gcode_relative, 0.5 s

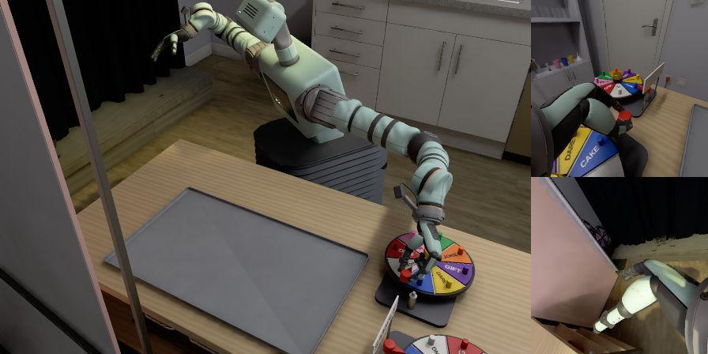R 470 -287 211, 61 68 -42, 58 -74 -34, 81, tips 13 -10 103, 18 89 104, 3 90 105. L 271 828 106, 67 4 -74, 6 -100 1, 8, tips 12 -25 104, 13 -54 105, 5 -38 53. Base. Camera 824 1358 881, -33 -74 -59, -91 42 -2

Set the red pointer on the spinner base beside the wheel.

T1 G91 G1 X0.2 Y0.3 Z0.0
T2 G91 G1 X-12.6 Y18.0 Z-17.1 A0.0 B0.0 C0.6 S0.0
